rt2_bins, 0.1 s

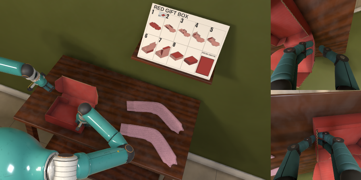R 478 -124 46, 24 14 -96, -2 99 14, 0, tips 0 -8 145, 12 6 146, -12 7 146. L 577 143 142, 45 -21 -87, 43 90 0, 14, tips 0 16 145, 12 -15 146, -12 -15 146. Base. Camera -387 -546 1455, 66 12 -74, 32 -94 13

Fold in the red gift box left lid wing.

0 128 128 128 128 128 128 255 128 126 129 128 129 128 128 130 129 128 128 128 128 128 128 224 128 130 128 128 126 128 128 126 128 128 128 128
